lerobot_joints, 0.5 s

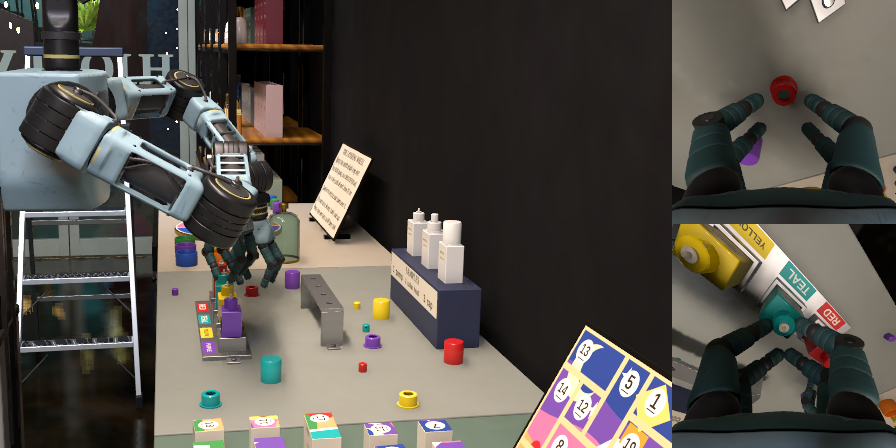R joints 60 11 -79 105 -118 100 135, 348 43 97, 0 3 -100, -68 74 2, 21, tips 18 -18 130, 19 18 131, -19 7 127, -19 -7 127. L joints 98 52 -128 114 -103 62 -147, 415 236 35, 4 7 -100, -85 53 0, 41, tips 19 29 131, 19 -29 131, -19 -29 131, -19 29 131. Torso joints 796. Base. Camera 238 -1669 523, 18 97 -19, 98 -18 2
{"right_j1.pos": 59.6, "right_j2.pos": 11.4, "right_j3.pos": -78.7, "right_j4.pos": 105.0, "right_j5.pos": -118.0, "right_j6.pos": 99.9, "right_j7.pos": 135.2, "right_grip.pos": 18, "right_thumb_x.pos": 17.9, "right_thumb_y.pos": -18.4, "right_thumb_z.pos": 130.5, "right_index_x.pos": 18.6, "right_index_y.pos": 18.4, "right_index_z.pos": 131.0, "right_middle_x.pos": -18.6, "right_middle_y.pos": 7.5, "right_middle_z.pos": 127.3, "right_ring_x.pos": -18.6, "right_ring_y.pos": -7.2, "right_ring_z.pos": 127.3, "left_j1.pos": 98.1, "left_j2.pos": 51.6, "left_j3.pos": -127.7, "left_j4.pos": 113.5, "left_j5.pos": -103.1, "left_j6.pos": 62.0, "left_j7.pos": -147.3, "left_grip.pos": 37, "left_thumb_x.pos": 18.5, "left_thumb_y.pos": 28.6, "left_thumb_z.pos": 131.1, "left_index_x.pos": 18.6, "left_index_y.pos": -28.7, "left_index_z.pos": 131.1, "left_middle_x.pos": -18.6, "left_middle_y.pos": -28.8, "left_middle_z.pos": 130.9, "left_ring_x.pos": -18.6, "left_ring_y.pos": 29.1, "left_ring_z.pos": 131.4, "t1.pos": 796.4, "forward.pos": 0.0, "left.pos": 0.0, "turn_left.pos": 0.0}

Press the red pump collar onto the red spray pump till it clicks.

{"right_j1.pos": 65.1, "right_j2.pos": 10.7, "right_j3.pos": -79.1, "right_j4.pos": 105.7, "right_j5.pos": -112.4, "right_j6.pos": 101.1, "right_j7.pos": 137.9, "right_grip.pos": 39, "right_thumb_x.pos": 18.9, "right_thumb_y.pos": -29.8, "right_thumb_z.pos": 130.5, "right_index_x.pos": 18.6, "right_index_y.pos": 29.3, "right_index_z.pos": 130.8, "right_middle_x.pos": -18.6, "right_middle_y.pos": 28.3, "right_middle_z.pos": 130.8, "right_ring_x.pos": -18.6, "right_ring_y.pos": -28.9, "right_ring_z.pos": 130.9, "left_j1.pos": 94.0, "left_j2.pos": 51.6, "left_j3.pos": -125.6, "left_j4.pos": 111.9, "left_j5.pos": -105.5, "left_j6.pos": 61.7, "left_j7.pos": -147.3, "left_grip.pos": 21, "left_thumb_x.pos": 18.5, "left_thumb_y.pos": 18.9, "left_thumb_z.pos": 131.1, "left_index_x.pos": 18.6, "left_index_y.pos": -19.4, "left_index_z.pos": 131.1, "left_middle_x.pos": -18.6, "left_middle_y.pos": -19.4, "left_middle_z.pos": 130.9, "left_ring_x.pos": -18.6, "left_ring_y.pos": 17.9, "left_ring_z.pos": 131.4, "t1.pos": 795.2, "forward.pos": -0.2, "left.pos": 0.0, "turn_left.pos": 0.0}
